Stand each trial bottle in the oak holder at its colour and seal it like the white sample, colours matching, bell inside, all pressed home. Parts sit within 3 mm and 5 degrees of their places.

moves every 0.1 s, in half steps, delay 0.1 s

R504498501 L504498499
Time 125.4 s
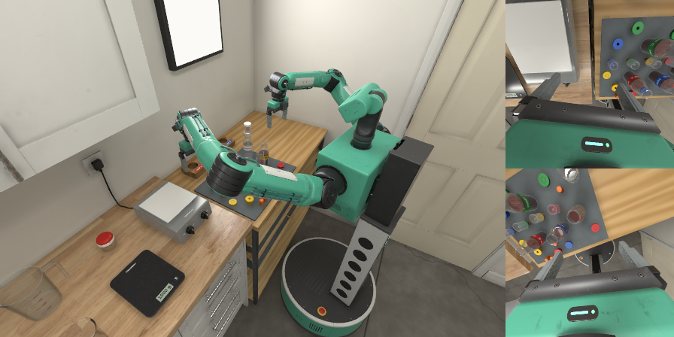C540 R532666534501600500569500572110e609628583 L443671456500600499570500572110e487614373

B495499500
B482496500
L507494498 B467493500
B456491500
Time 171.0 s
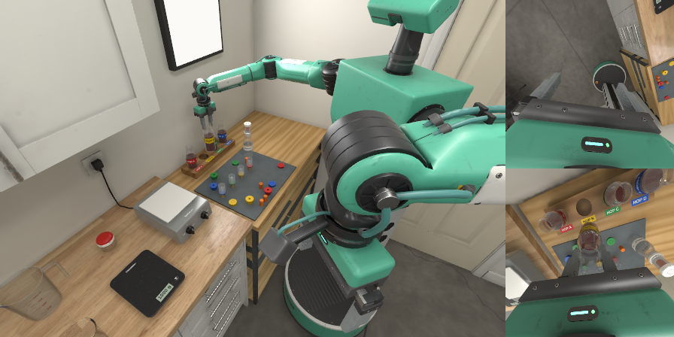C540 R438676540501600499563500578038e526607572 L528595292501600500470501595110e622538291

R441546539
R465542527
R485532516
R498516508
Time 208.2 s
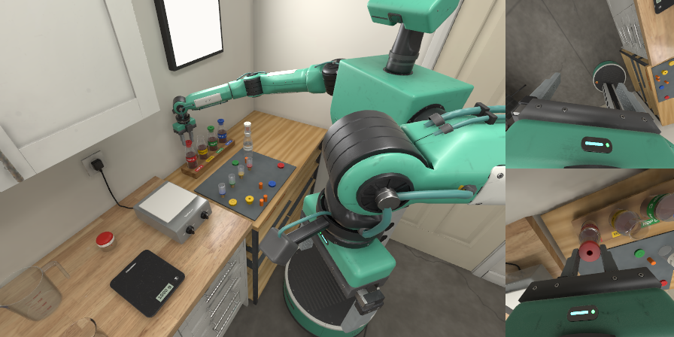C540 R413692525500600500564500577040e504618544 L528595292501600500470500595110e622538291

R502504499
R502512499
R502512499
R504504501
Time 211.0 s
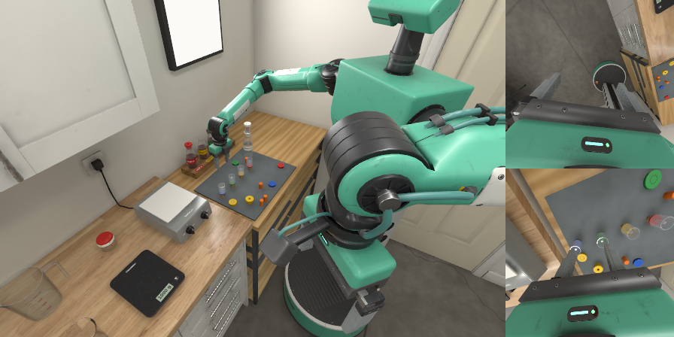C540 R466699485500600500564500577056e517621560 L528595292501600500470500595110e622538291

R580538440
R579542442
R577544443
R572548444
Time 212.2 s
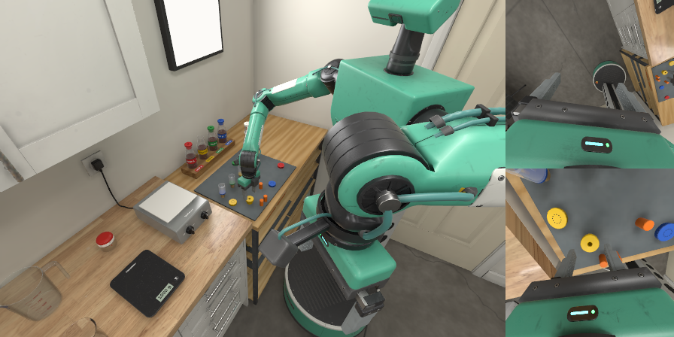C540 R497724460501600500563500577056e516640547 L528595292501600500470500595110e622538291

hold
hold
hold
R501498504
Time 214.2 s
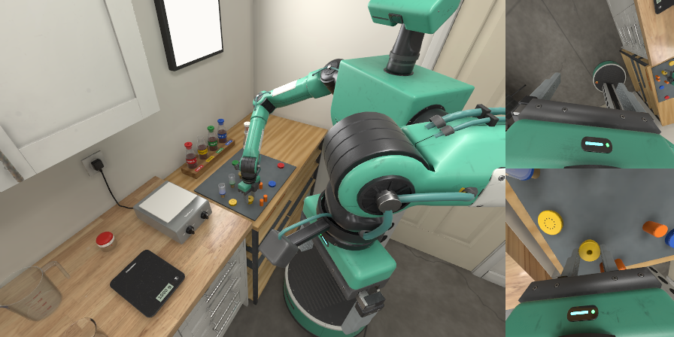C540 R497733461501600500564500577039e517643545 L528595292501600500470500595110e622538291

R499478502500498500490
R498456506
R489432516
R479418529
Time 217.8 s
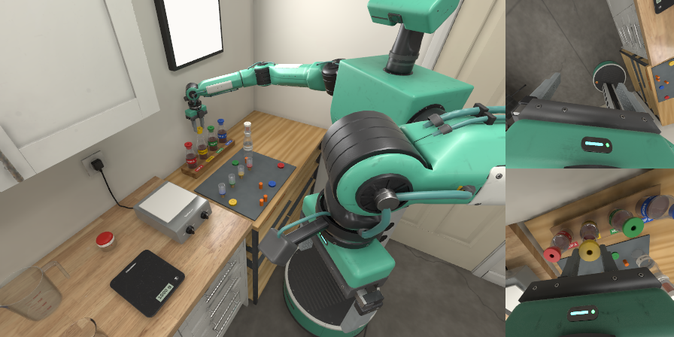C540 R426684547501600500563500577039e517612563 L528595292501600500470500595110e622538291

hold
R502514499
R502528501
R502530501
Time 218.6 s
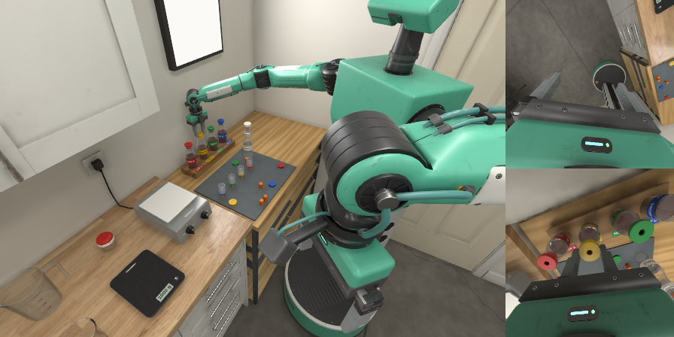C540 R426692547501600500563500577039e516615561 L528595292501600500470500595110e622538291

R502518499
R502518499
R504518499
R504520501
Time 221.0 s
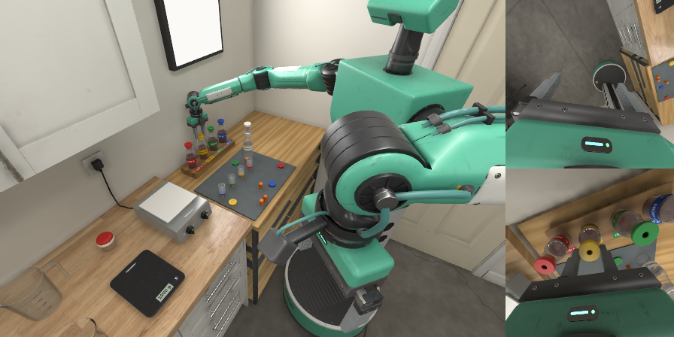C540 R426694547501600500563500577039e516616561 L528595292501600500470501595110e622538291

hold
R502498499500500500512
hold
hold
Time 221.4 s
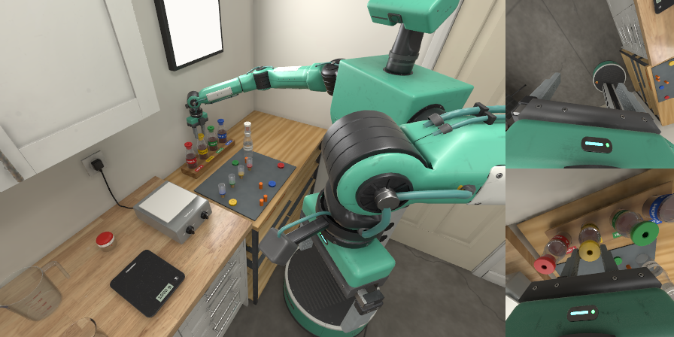C540 R426694547501600500563500577051e516616560 L528595292501600500470500595110e622538291

R502498499
R502496499
R502478499
R506458493
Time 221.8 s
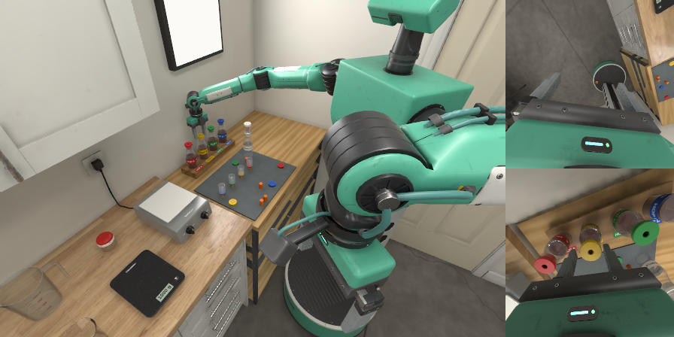C540 R426693547501600500563500577051e516616561 L528595292501600500470500595110e622538291

R520450468
R532454439
R542472419
R545490409
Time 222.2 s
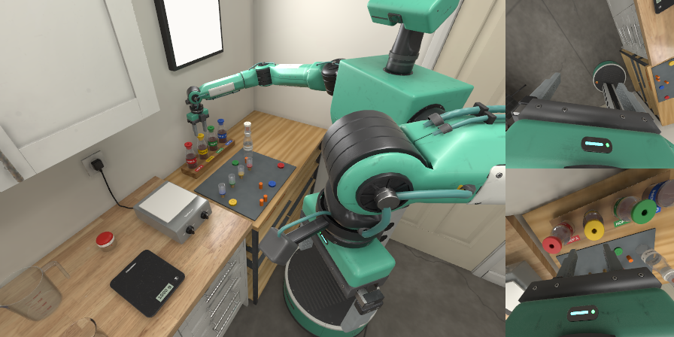C540 R430684538500600500563500577051e518613564 L528595292501600500470501595110e622538291

R546506405
R546512407
R545516409
R546520407
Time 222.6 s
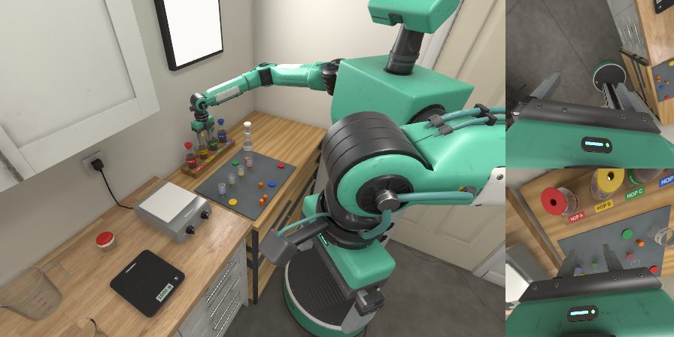C540 R440686517500600500563500577051e519613565 L528595292501600500470500595110e622538291

R547524409e481514478
R545526409
R543528408
R545532411
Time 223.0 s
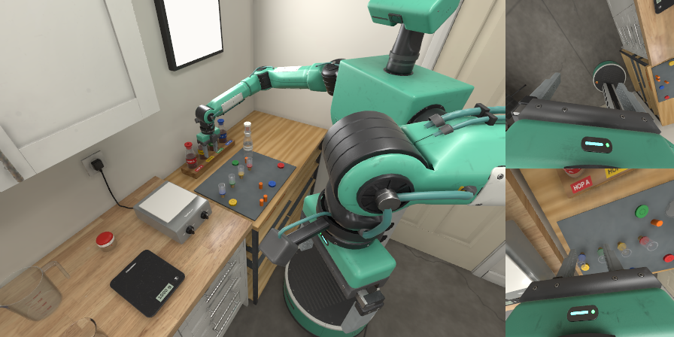C540 R450692497501600500563500577051e516616561 L528595292501600500470500595110e622538291

R543538415
R542544419
R538552428
R531554436
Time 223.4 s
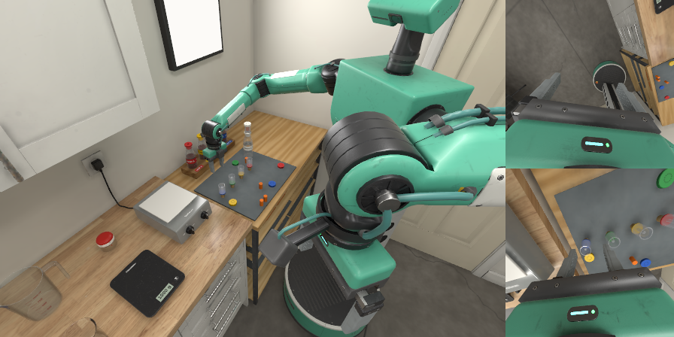C540 R459701479501600500563499577051e512623554 L528595292501600500470500595110e622538291

R520548460
R511538482
R506522495
hold
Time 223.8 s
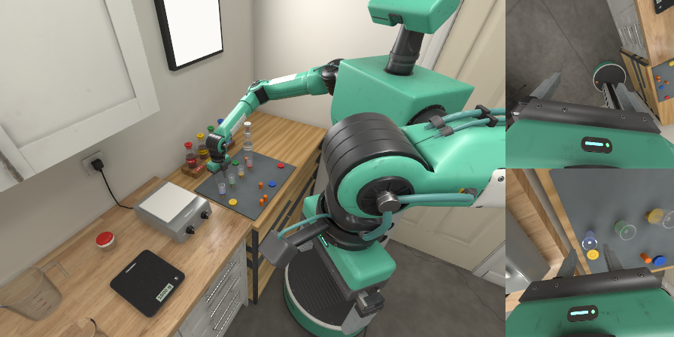C540 R462711471501600500563499577051e510630547 L528595292501600500470500595110e622538291

hold
hold
hold
hold
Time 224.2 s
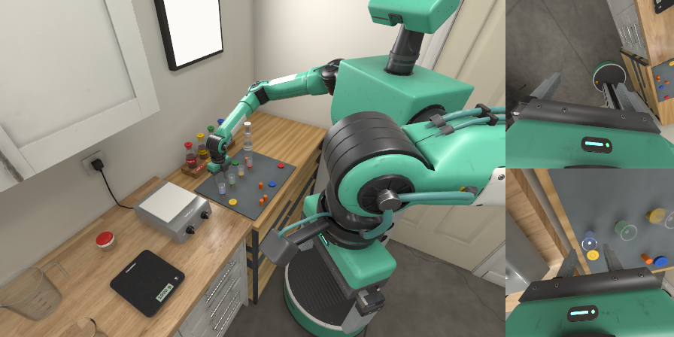C540 R462711471501600500563500577051e510630547 L528595292501600500470500595110e622538291

R501498502
R501498504
hold
hold
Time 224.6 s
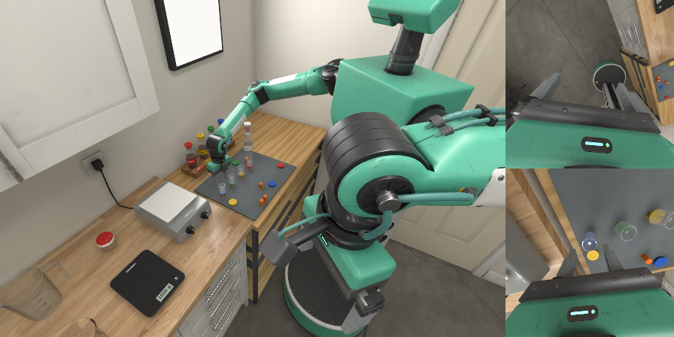C540 R462711471501600500563500577051e510630547 L528595292501600500470500595110e622538291

hold
R502516501
R502534501
R502548499
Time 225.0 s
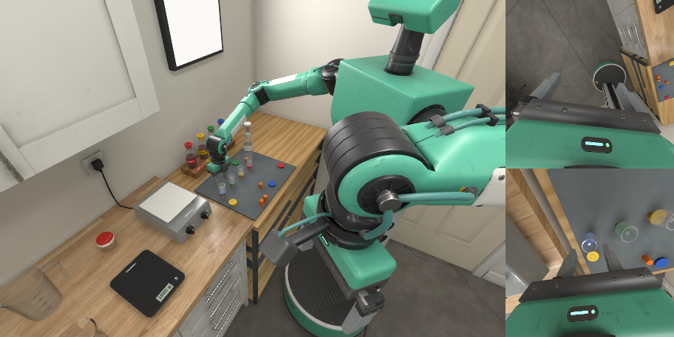C540 R462714471501600500563500577051e510631547 L528595292501600500470500595110e622538291

R502550501
R504544501
R502530501
R502516501
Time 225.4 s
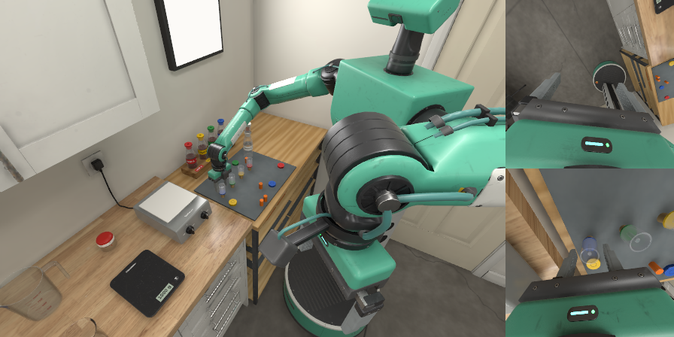C540 R462724471501600500563500577051e511635544 L528595292501600500470500595110e622538291

hold
hold
hold
R501498502499502502460
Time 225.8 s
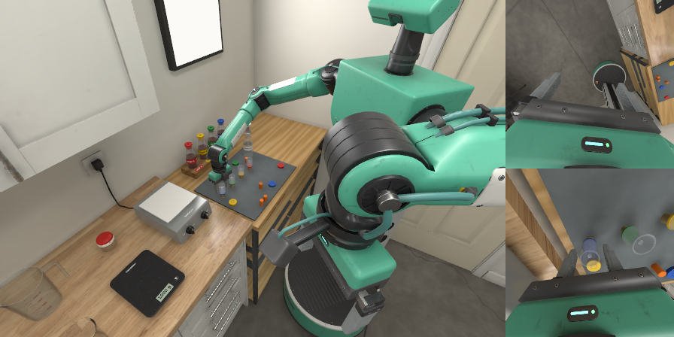C540 R462725471501600500563500577051e511636543 L528595292501600500470500595110e622538291

R501498502499502502460
R502498501500500500463
R502498501
R502486501
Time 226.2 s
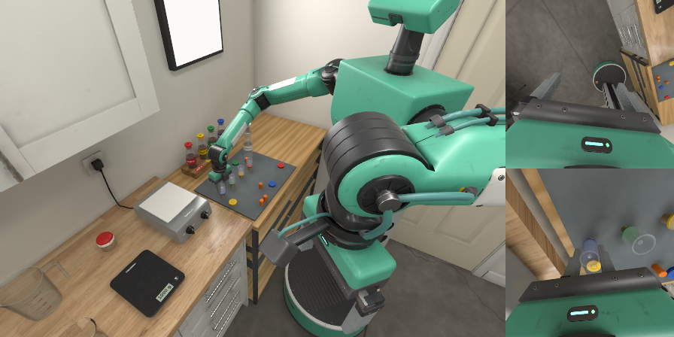C540 R462725471500600500564500577033e511636544 L528595292501600500470500595110e622538291

R501466502
R502440501
R504416501
R501406517
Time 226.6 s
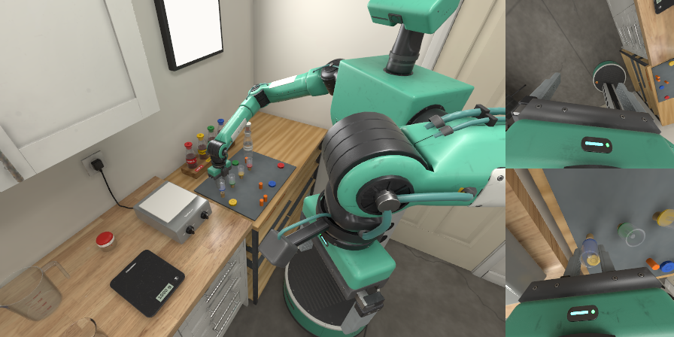C540 R462716471500600500564500577033e511633546 L528595292501600500470500595110e622538291

R498412543
R495422567
R495436584
R494448594
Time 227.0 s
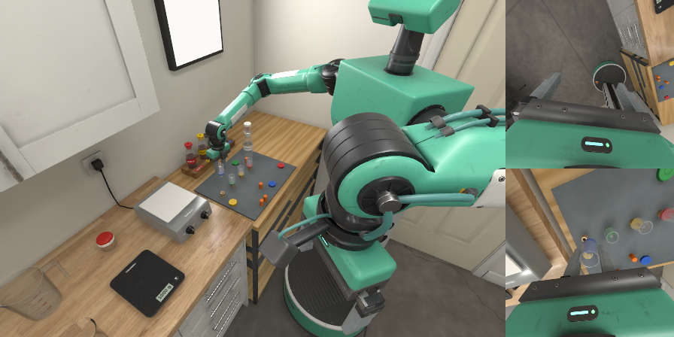C540 R461697482500600499564500577033e513624555 L528595292501600500470500595110e622538291

R494454598
R492456600
R493460598
R494462600
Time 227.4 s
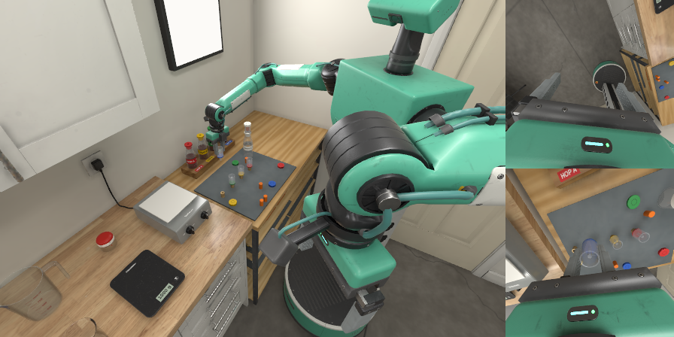C540 R459688503500600499564500577033e522615567 L528595292501600500470500595110e622538291

R493464602
R493466602
R494468600
R491468602
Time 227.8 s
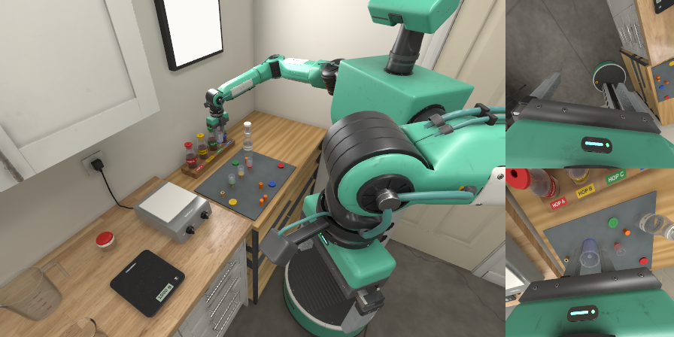C540 R457680525500600499564500577033e532607576 L528595292501600500470500595110e622538291

R493470602
R493472604
R493472604
R493476602
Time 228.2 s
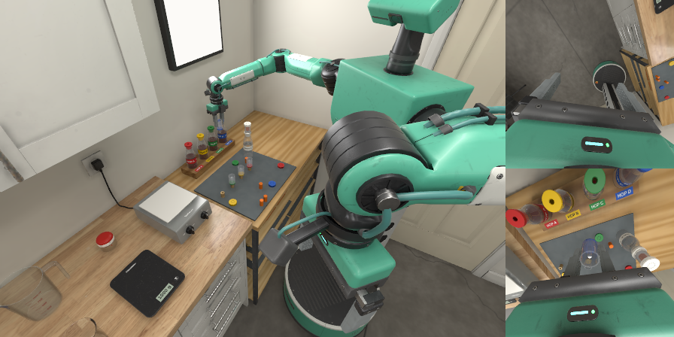C540 R455674548500600499564500577033e539602581 L528595292501600500470500595110e622538291

R493478602
R492480606
R494484607
R493494602
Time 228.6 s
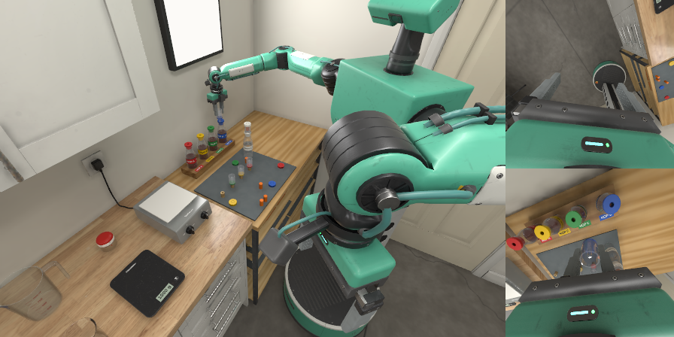C540 R452670571500600499564500577033e543599584 L528595292501600500470500595110e622538291

R494504594
R497514576
R499524546
R500522521
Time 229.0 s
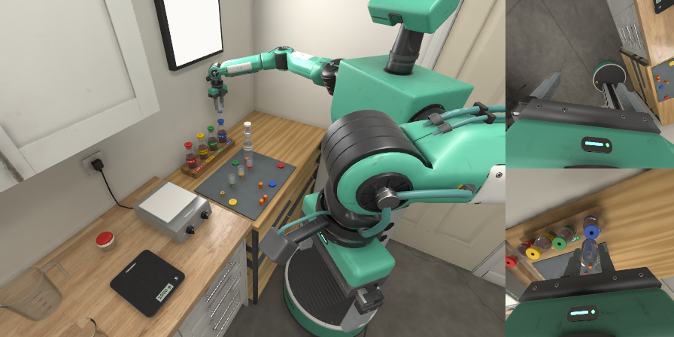C540 R451673590501600499564500577033e542600583 L528595292501600500470500595110e622538291

hold
hold
hold
R502498499
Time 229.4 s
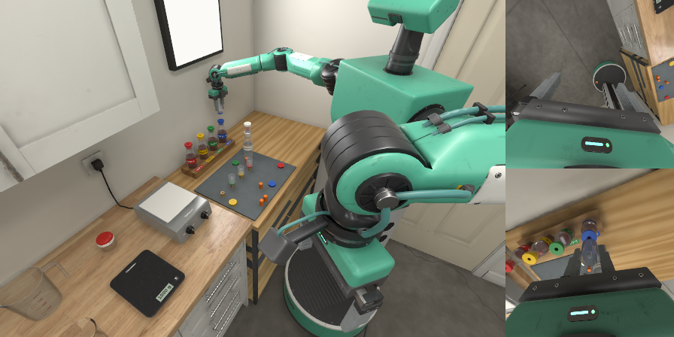C540 R451675591500600500564500577033e542601583 L528595292501600500470500595110e622538291

R502508499
R501524498e487502494
R501530498
R501526498
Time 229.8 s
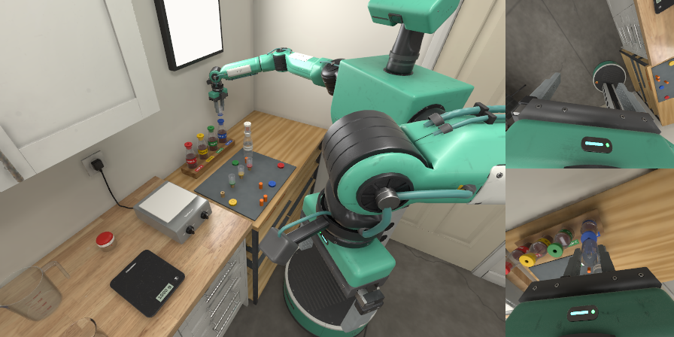C540 R450679591500600500564500577033e541601582 L528595292501600500470500595110e622538291

R502524499
R504522499
R502524501
R502522501
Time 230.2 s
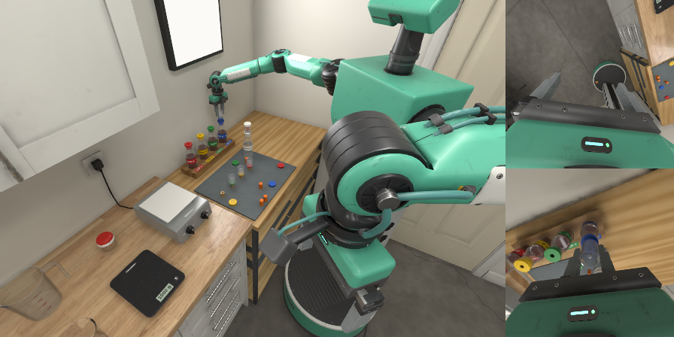C540 R450684591500600500564500577033e540602582 L528595292501600500470500595110e622538291

R502522499
R502520499
R502526501
R502524501
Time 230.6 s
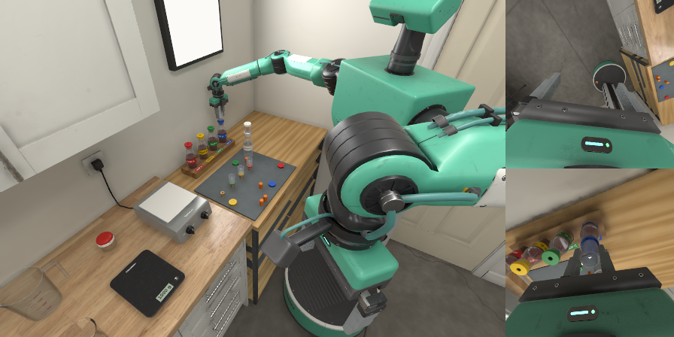C540 R450687591500600500564500577033e539603581 L529595291501600500470500595110e621538291

R502518501
R501506502
R501494502
R502482501
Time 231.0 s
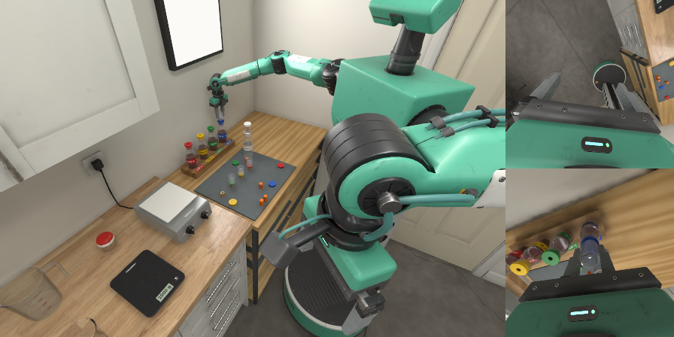C540 R450687591500600500564500577033e539604581 L528595292501600500470500595110e621538291

R504478499
hold
hold
R503490497
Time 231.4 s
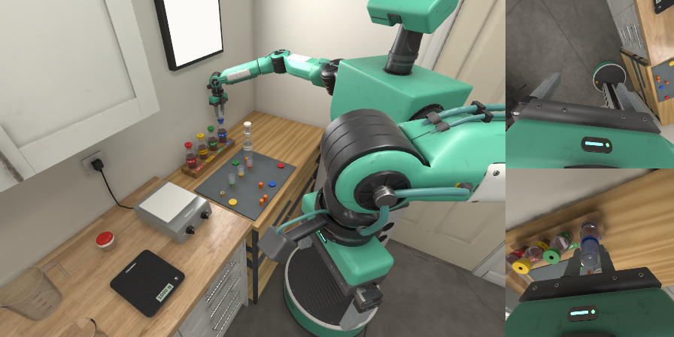C540 R450685591500600500564500577033e540603582 L528595292501600500470501595110e622538291

hold
hold
hold
hold
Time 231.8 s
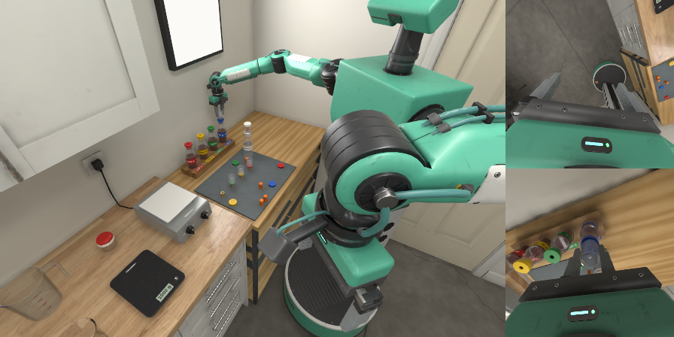C540 R450684591500600500564500577033e539602581 L527595292501600500470501595110e622538291

hold
R505502497
R505512497
R503510497
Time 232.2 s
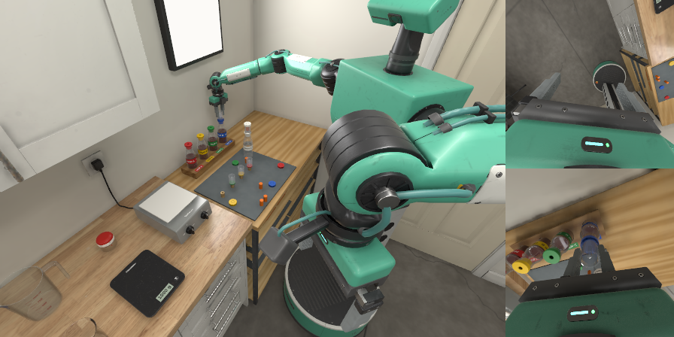C540 R450686591500600500564500577033e539603581 L528595292501600500470501595110e622538291

R502502499
hold
hold
hold
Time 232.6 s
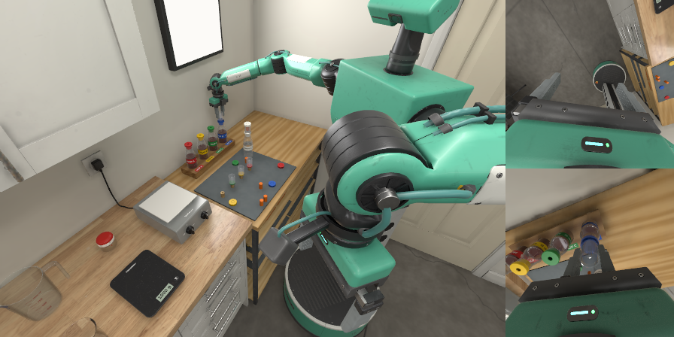C540 R450687591500600500564500577033e539603581 L528595292501600500470500595110e622538291

hold
R503498497
hold
hold
